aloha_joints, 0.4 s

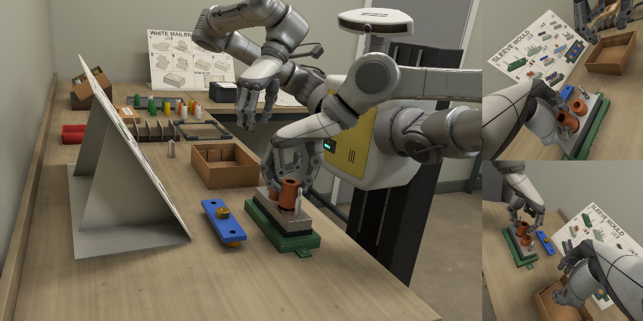R joints 110 35 -62 102 -97 86 -112, 470 115 155, 0 0 -100, 90 44 0, 41, tips 14 22 134, 25 80 136, 7 79 135, -11 43 71. L joints -32 117 49 129 108 -49 19, 502 325 99, 0 0 -100, -84 55 0, 27, tips 15 -28 134, 26 -70 136, 7 -71 135, -11 -45 62. Torso joints 496. Base. Camera 882 892 388, -41 -84 -35, -91 41 8
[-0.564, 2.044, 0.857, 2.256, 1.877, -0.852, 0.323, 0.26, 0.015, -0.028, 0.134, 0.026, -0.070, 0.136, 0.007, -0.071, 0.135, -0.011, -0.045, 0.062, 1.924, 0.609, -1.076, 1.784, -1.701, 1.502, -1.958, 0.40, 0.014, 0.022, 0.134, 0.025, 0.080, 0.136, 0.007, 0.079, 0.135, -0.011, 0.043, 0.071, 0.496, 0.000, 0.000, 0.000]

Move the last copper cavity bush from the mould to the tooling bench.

[-0.479, 2.055, 0.913, 2.148, 2.023, -0.987, 0.243, 0.11, 0.017, -0.045, 0.130, 0.024, -0.062, 0.133, 0.006, -0.064, 0.133, -0.011, -0.046, 0.060, 1.947, 0.507, -1.102, 1.678, -1.731, 1.487, -1.961, 0.40, 0.014, 0.022, 0.134, 0.026, 0.080, 0.135, 0.007, 0.079, 0.135, -0.011, 0.043, 0.071, 0.496, 0.000, 0.000, 0.000]
